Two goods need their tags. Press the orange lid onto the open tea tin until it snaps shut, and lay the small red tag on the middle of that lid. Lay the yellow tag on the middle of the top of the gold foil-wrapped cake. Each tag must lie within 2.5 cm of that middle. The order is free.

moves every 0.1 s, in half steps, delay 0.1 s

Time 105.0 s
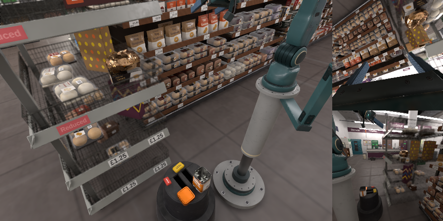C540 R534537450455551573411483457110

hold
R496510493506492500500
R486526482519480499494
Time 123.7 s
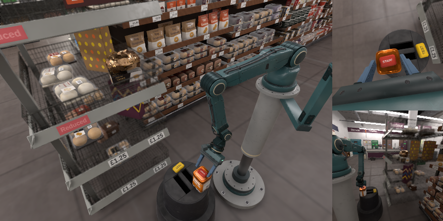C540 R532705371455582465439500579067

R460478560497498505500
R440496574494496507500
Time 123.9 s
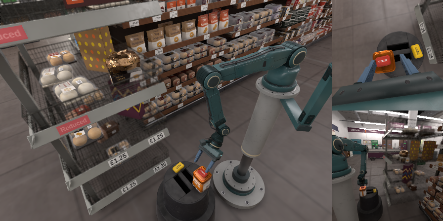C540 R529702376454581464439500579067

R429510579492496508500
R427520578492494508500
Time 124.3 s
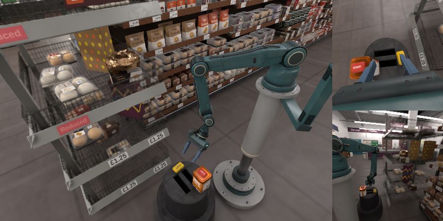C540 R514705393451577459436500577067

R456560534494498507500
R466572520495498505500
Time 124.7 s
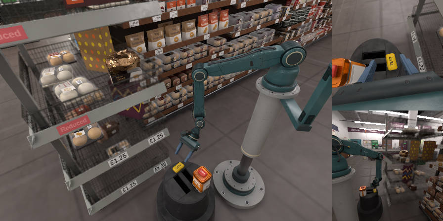C540 R505718399448572454434501575067

R491566496
R495544495
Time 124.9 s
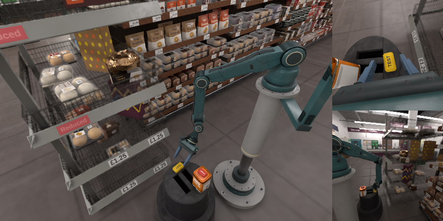C540 R504727399447571453433500575067

R497522497
hold
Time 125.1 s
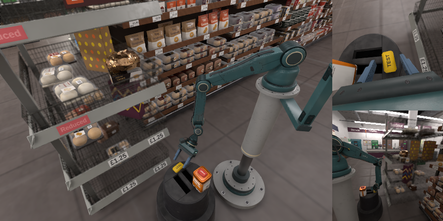C540 R503731398447571453433500575067

hold
hold
R497514495
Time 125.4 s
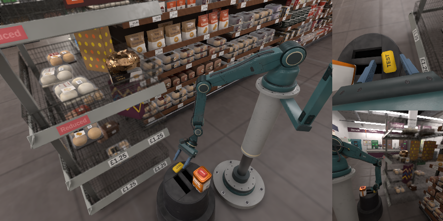C540 R503731398447571453434500575067

R492530492
R490534489
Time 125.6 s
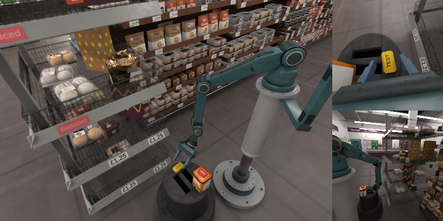C540 R503732398447571453434500575067

R492528492
R495516495
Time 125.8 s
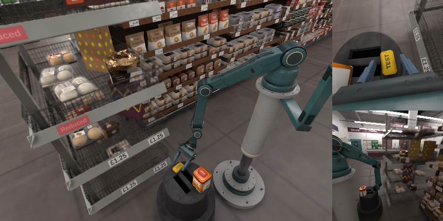C540 R502736397447571453434500575067

hold
hold
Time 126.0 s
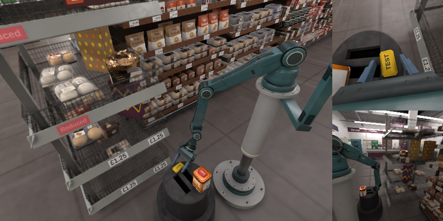C540 R501738396447571453434500575067

R500500500500500500460
R500500500500500500460
R500500500500500500460
hold
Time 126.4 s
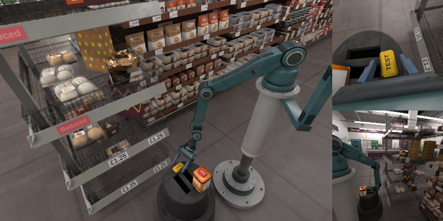C540 R501738396447571453434500575067

R500500500500500500460
R500500500500500500460
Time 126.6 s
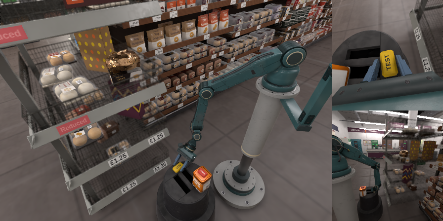C540 R501738396447571453434500575040

hold
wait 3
R500478500
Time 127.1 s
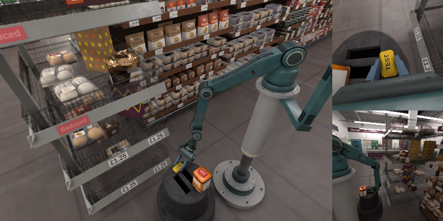C540 R501738396447571453434500575039

R500452502
R499424504500504500500
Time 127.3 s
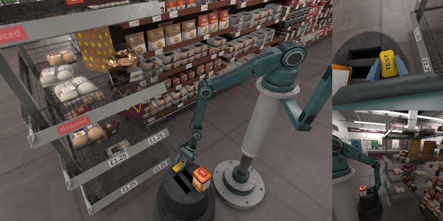C540 R501735396447571453434500575039

R501404504499510498500
R504388509497516495500
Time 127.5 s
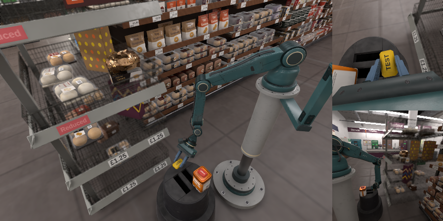C540 R501726397446571454435500576039

R508380517497520495500
R513378524497522495500
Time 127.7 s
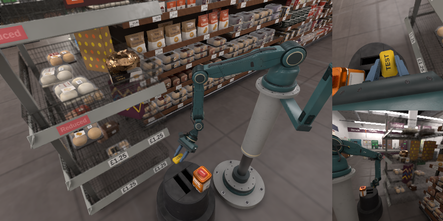C540 R502713398445572457441502581039

R514380528497524495500
R516380533495526497500
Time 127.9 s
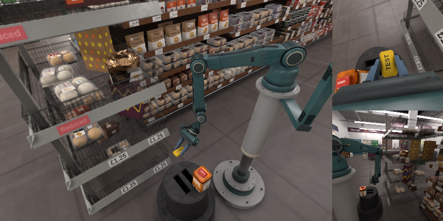C540 R503700401443572461448504585039

R520382536495526497500
R521384538494526499500
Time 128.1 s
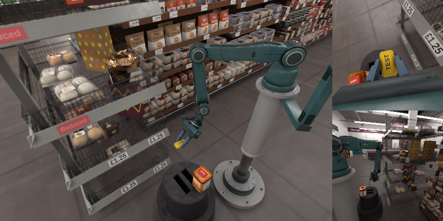C540 R505691403441572465454505589039

R520384542494528499500
R520384544494528500500
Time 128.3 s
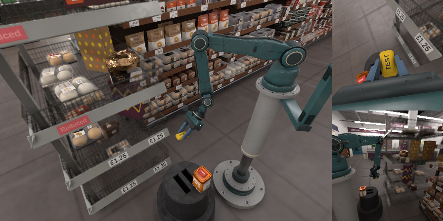C540 R508675409437572470465508593039

R517382546493528502500
R509384548491524504500
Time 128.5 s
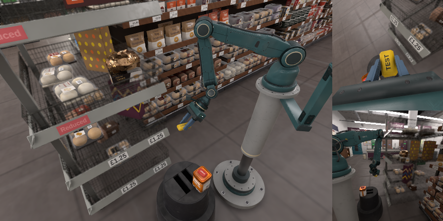C540 R510662413435571475475510596039

R500382549490522506500
R492382548490518508500
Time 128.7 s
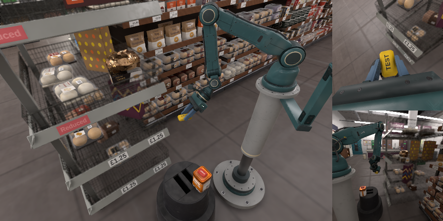C540 R511650419431570479483513598039

R486382546490516508500
R476384547491512510500
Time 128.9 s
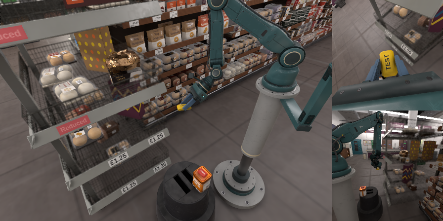C540 R510637424428567481489517598039

R467386547493506511500
R459390547493502511500
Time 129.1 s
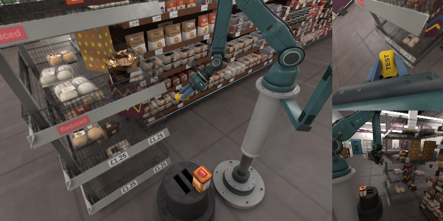C540 R507624429425564482493519598039

R451394546496500509500
R445396548500496508500
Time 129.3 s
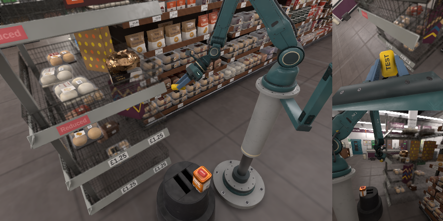C540 R503613434423561481492521597039

R438400550502494509500
R433408551502494507500
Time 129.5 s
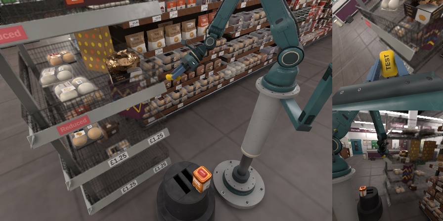C540 R496601439421558479490521597039

R427416554505496505500
R419426560507496504500
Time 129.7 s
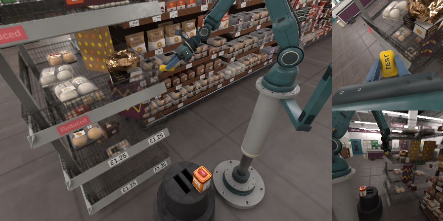C540 R489592445421557478487520597039

R412438562508496502500
R405454565506498501500
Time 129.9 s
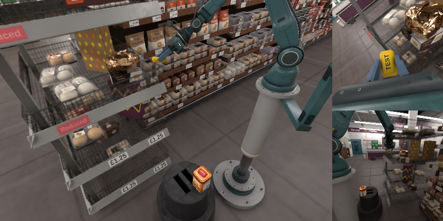C540 R480584451421557478485517598039

R403468566506498501500
R400484570506498501500
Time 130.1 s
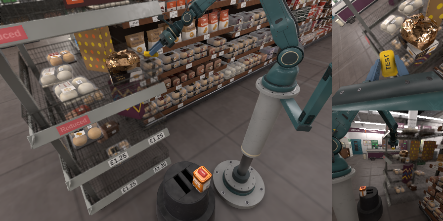C540 R469580458421557479484515598039

R401496566508498502500
R406502561508498502500
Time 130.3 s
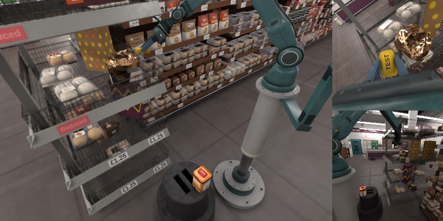C540 R459579465421558479483512598039

R412502554510498501500
R424504549513498499500
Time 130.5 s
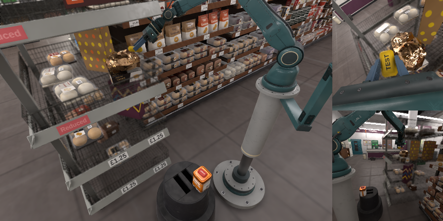C540 R449579472421558480482509598039

R432504543513498499500
R441504537510498501500
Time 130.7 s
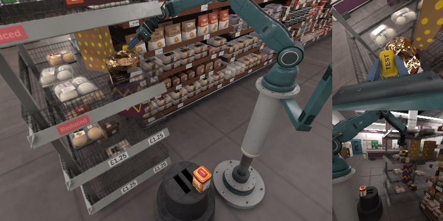C540 R441579477422560482481505598039

R449504530508498500500
R458502527
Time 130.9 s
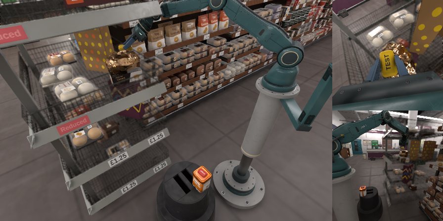C540 R435580481422561484481501598039

R466502522
R478502515
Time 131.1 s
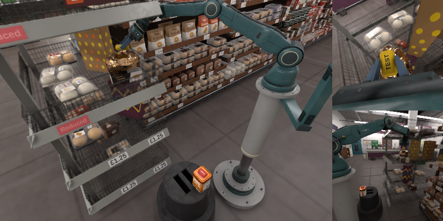C540 R431580483422561484480500598039

R490500506
hold
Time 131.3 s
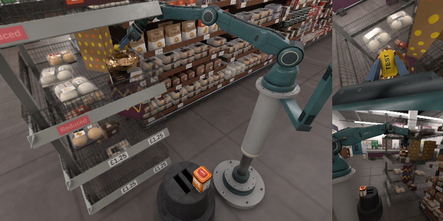C540 R429581484422561484480500598039

hold
hold
R497510497
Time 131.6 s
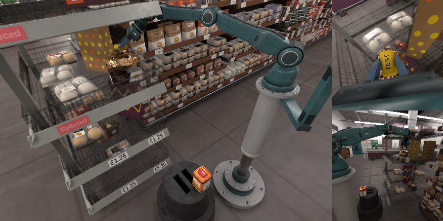C540 R429580485422561484480500598039

R495520495
R495524495
